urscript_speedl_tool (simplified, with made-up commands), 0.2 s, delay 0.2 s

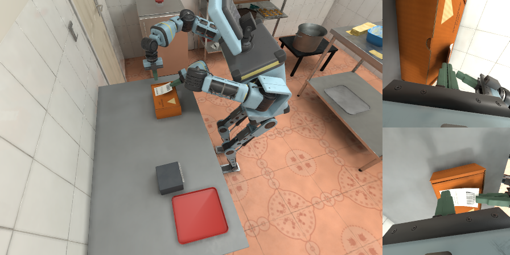R -228 770 956, 3 99 -13, 97 0 25, 0. L -127 801 926, -90 37 -23, -36 -93 -10, 0. Base. Camera 911, 0 81 59, 100 1 0

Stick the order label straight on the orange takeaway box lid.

right: speedl(in_tool([-0.062, -0.006, 0.143, 0.02, -0.13, 0.00]), a=5)
right: rq_move(255)
left: speedl(in_tool([-0.001, -0.004, 0.003, 0.00, 0.00, 0.00]), a=5)
left: rq_move(255)
set_base([0.000, 0.000, 0.00])
